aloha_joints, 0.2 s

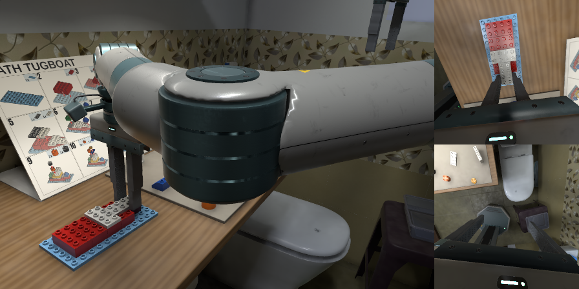R joints 123 41 -83 123 -53 99 -93, 407 -167 323, 0 0 -100, 0 -100 0, 128. L joints 79 75 -78 94 -93 92 -57, 541 570 38, -1 0 -100, 97 24 -1, 31. Torso joints 680. Camera 32 829 385, 66 -65 -38, -68 -73 5
[1.376, 1.308, -1.367, 1.639, -1.622, 1.600, -1.003, 0.24, 2.150, 0.712, -1.446, 2.139, -0.922, 1.736, -1.631, 1.00, 0.680]

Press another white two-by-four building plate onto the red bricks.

[1.376, 1.303, -1.368, 1.631, -1.615, 1.606, -1.006, 0.33, 2.150, 0.712, -1.446, 2.139, -0.923, 1.736, -1.631, 1.00, 0.680]
